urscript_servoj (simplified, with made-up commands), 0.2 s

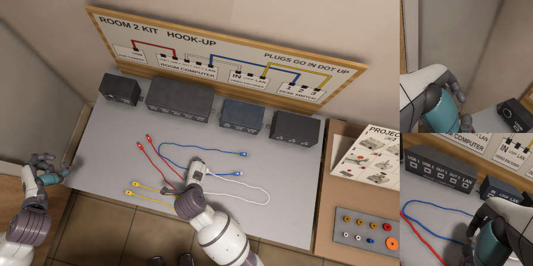R joints 13 31 -25 123 -1 -87 67, 541 -206 48, 7 12 -99, 86 -51 0, 7, tips 24 38 133, 27 78 135, 9 54 93. L joints 23 46 -24 137 5 -87 115, 601 237 279, 60 -40 -69, -55 -84 0, 14, tips 24 -34 134, 26 -82 136, 9 -55 93. Torso joints 555. Base. Camera 395 -221 1160, 28 -3 -96, -10 -100 0
right: servoj([0.2198, 0.5375, -0.4400, 2.1495, -0.0140, -1.5192, 1.1682])
right: rq_move(239)
right: set_thumb([0.024, 0.038, 0.133])
right: set_index([0.027, 0.078, 0.135])
right: set_middle([0.009, 0.054, 0.093])
left: servoj([0.4053, 0.7966, -0.4217, 2.3898, 0.0861, -1.5165, 2.0106])
left: rq_move(225)
left: set_thumb([0.024, -0.034, 0.134])
left: set_index([0.026, -0.082, 0.136])
left: set_middle([0.009, -0.055, 0.093])
set_torso([0.555])
set_base([0.000, 0.000, 0.0000])

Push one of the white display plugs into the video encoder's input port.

right: servoj([0.2333, 0.5406, -0.4381, 2.1640, -0.0012, -1.5447, 1.1629])
right: set_index([0.027, 0.077, 0.135])
right: set_middle([0.009, 0.055, 0.093])
left: rq_move(226)
left: set_thumb([0.024, -0.033, 0.133])
left: set_index([0.026, -0.082, 0.135])
set_base([0.000, 0.000, 0.0001])
